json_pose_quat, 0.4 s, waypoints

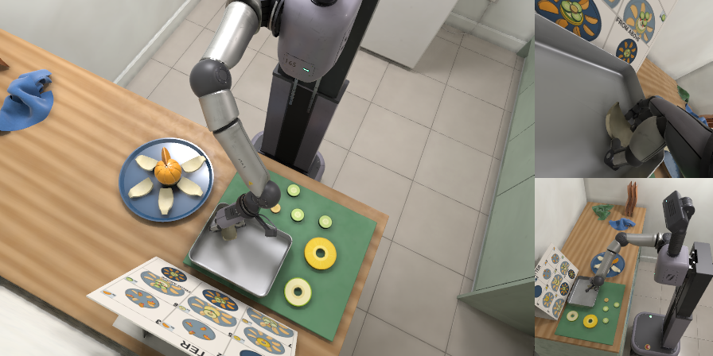R 532 12 15, 1 0 -100, 63 -77 0, 22, tips 13 15 91, 14 63 92, 5 37 58, -8 35 51. Base. Camera 800 160 1016, -42 -11 -90, -44 89 10
{"arm": {"position": [0.532, 0.012, 0.015], "rotation": [0.001, -0.942, -0.336, -0.004], "gripper": 0.022, "thumb": [0.013, 0.015, 0.091], "index": [0.014, 0.063, 0.092], "middle": [0.005, 0.037, 0.058], "ring": [-0.008, 0.035, 0.051]}, "base": [0.000, 0.000, 0.000]}

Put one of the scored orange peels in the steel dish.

{"arm": {"position": [0.532, 0.013, 0.013], "rotation": [0.002, -0.942, -0.337, -0.002], "gripper": 0.033, "thumb": [0.012, 0.008, 0.091], "index": [0.012, 0.071, 0.092], "middle": [0.005, 0.037, 0.061], "ring": [-0.008, 0.034, 0.054]}}
